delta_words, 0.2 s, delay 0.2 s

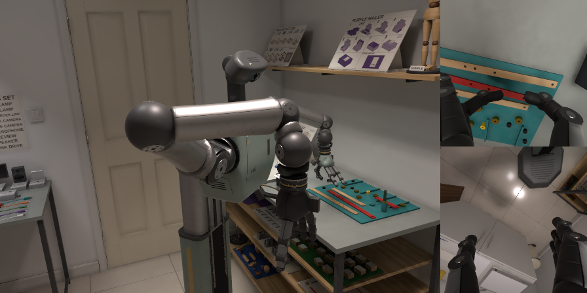R 143 449 718, 0 100 -1, 52 1 85, 126, tips 0 -75 145, 23 74 147, 0 74 147, -23 74 147. L 509 701 1729, 2 100 -5, -48 5 88, 32, tips 0 26 129, 23 -102 130, 0 -23 130, -23 -103 128. Base. Camera 800, -1 27 96, 100 5 0

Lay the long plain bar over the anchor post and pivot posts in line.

R right 1 L right 5 down 5 near 8 ccw 17 close 1t500499500i500499500m500500499r500501500 B500500500
